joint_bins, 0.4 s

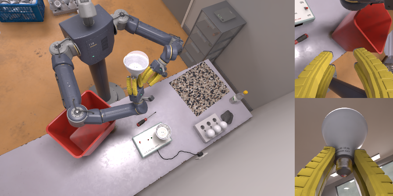R joints 94 25 -101 92 20 127 -92, 511 -67 691, -46 14 88, -33 89 -31, 31. L joints 74 35 -45 114 -108 98 17, 521 50 481, 2 -73 -69, -50 -60 62, 37. Camera 823 -402 1473, -20 35 -91, 68 72 13

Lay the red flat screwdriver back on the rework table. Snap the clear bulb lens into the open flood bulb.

128 128 128 128 128 128 128 50 141 130 160 143 131 127 201 83
